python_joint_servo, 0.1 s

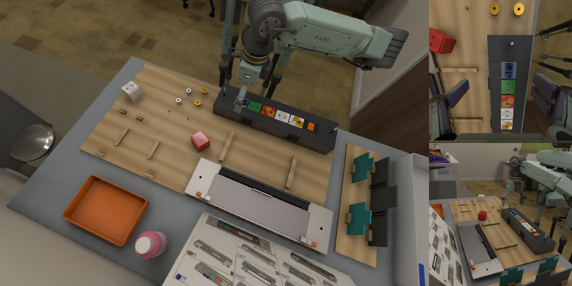R joints -70 106 53 131 53 104 28, 506 -7 125, 1 -1 -100, -99 15 -1, 114. Torso joints 601. Base. Camera 920 -17 624, -42 -7 -90, -24 97 4
arm.servo_j([-1.230, 1.856, 0.927, 2.288, 0.919, 1.813, 0.482])
arm.gripper.move(0.114)
torso.move(0.601)
base.move(0.000, 0.000, 0.000)

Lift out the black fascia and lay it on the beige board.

arm.servo_j([-1.424, 1.856, 0.957, 2.302, 0.939, 1.793, 0.676])
